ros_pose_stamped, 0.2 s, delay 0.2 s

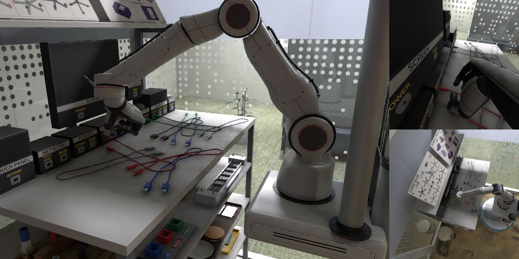R 729 -15 42, 47 -7 -88, -15 -99 0, 8, tips 22 46 154, 25 88 156, 9 62 94, -15 60 83, -32 58 75. Base. Camera 2 884 415, 39 -87 -30, -91 -41 -1
pose: {position: {x: 0.7295, y: -0.0150, z: 0.0425}, orientation: {x: 0.966, y: -0.075, z: 0.245, w: 0.017}}
gripper: {position: 0.0079}
thumb: {thumb_x: 0.0222, thumb_y: 0.0458, thumb_z: 0.1541}
index: {index_x: 0.0249, index_y: 0.0877, index_z: 0.1565}
middle: {middle_x: 0.0091, middle_y: 0.0624, middle_z: 0.0940}
ring: {ring_x: -0.0146, ring_y: 0.0595, ring_z: 0.0829}
little: {little_x: -0.0315, little_y: 0.0582, little_z: 0.0752}
base: {forward: 0.0000, left: 0.0000, turn_left: 0.000}

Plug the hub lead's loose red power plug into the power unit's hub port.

pose: {position: {x: 0.6959, y: 0.0381, z: 0.0339}, orientation: {x: 0.952, y: -0.159, z: 0.256, w: 0.045}}
gripper: {position: 0.0086}
thumb: {thumb_x: 0.0234, thumb_y: 0.0450, thumb_z: 0.1549}
index: {index_x: 0.0247, index_y: 0.0876, index_z: 0.1569}
middle: {middle_x: 0.0091, middle_y: 0.0615, middle_z: 0.1043}
ring: {ring_x: -0.0136, ring_y: 0.0556, ring_z: 0.0909}
little: {little_x: -0.0311, little_y: 0.0571, little_z: 0.0819}
base: {forward: -0.0002, left: 0.0000, turn_left: 0.000}
